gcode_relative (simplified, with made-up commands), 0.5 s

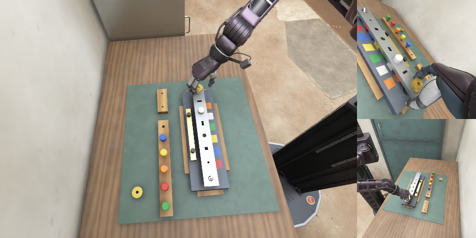R 299 -452 81, 0 1 -100, 98 -19 0, 49, tips 13 10 105, 20 69 106, 7 75 106, -9 34 55, -18 33 49. Base. Camera 574 -167 599, -24 -40 -89, -82 56 -3

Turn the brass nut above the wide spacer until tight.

G91 G1 X0.3 Y-2.9 Z0.9 A0.0 B0.0 C0.0 S45.4
M100 (index) 0.1 -1.2 0.0
M100 (middle) -0.6 -5.4 -1.0
M100 (base) 0.2 -0.4 0.0
